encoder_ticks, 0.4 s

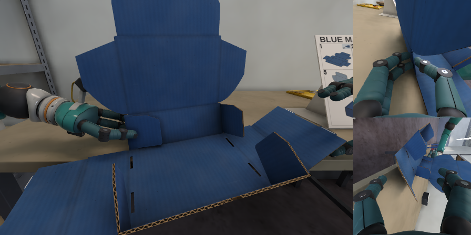R joints 28 79 -15 92 145 -72 -94, 433 -294 863, 2 91 -41, 1 41 91, 109, tips 0 -64 146, 12 63 147, -12 62 147. L joints 52 60 -41 93 139 -54 8, 475 97 825, -4 -96 -29, -99 1 10, 1, tips 0 11 144, 12 -11 146, -12 -4 144. Torso joints 407. Base. Head 0 22. Camera 192 0 973, 93 0 -37, 0 -100 0
2371,2946,1879,3096,3695,1225,980,109,0,-64,146,12,63,147,-12,62,147,2645,2736,1577,3111,3627,1435,2136,1,0,11,144,12,-11,146,-12,-4,144,407,0,0,2048,2047,2298

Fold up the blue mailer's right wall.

2342,2947,1916,3086,3693,1191,979,110,0,-64,146,12,63,147,-12,63,147,2780,2636,1545,2862,3627,1205,2072,0,0,0,138,12,-4,143,-12,6,139,408,0,0,2048,2047,2298
